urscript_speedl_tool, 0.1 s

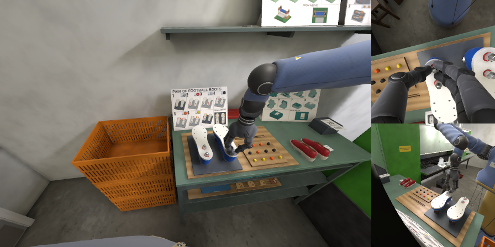R 241 490 391, 0 100 0, -99 0 16, 2, tips 0 -14 176, 15 9 177, -15 13 177. Base. Camera 639, 0 64 77, 100 0 0

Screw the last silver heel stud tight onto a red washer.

speedl(in_tool([0.000, 0.000, 0.000, 0.01, 0.02, 1.75]), a=5)
rq_move(255)
set_thumb([0.000, 0.000, 0.000])
set_index([0.000, 0.000, 0.000])
set_middle([0.000, 0.000, 0.000])
set_base([0.000, 0.000, 0.00])
